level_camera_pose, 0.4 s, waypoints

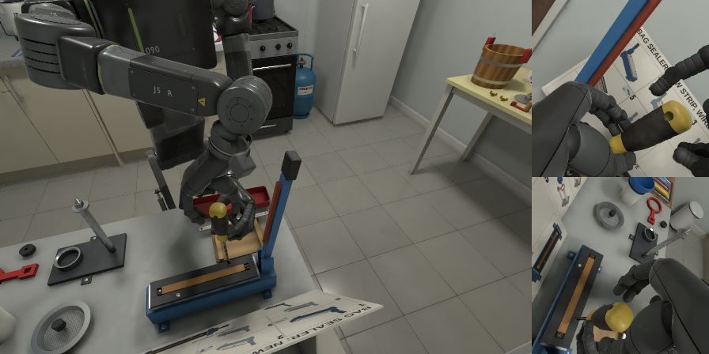R -98 391 330, 17 99 2, -98 17 -13, 52, tips 15 13 124, 24 81 125, 6 80 125, -10 41 66, -21 39 60. L -90 460 334, -32 16 -93, -94 -13 30, 20, tips 12 -25 125, 24 -59 124, 6 -61 124, -10 -43 56, -22 -41 51. Base. Camera 659, -1 68 74, 100 1 0
R476598333517599502402517487052t500500500i500500500m500500500r500500500l500500500 L477615333468516407406487530020t500500500i500500500m500500500r500500500l500500500 B500500500

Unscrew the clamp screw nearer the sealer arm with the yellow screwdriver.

R476601333517599502402517486041t500505500i500494500m500494500l499501499 L477615333468516407405488530005t503482495i499508497m499508497r500501500
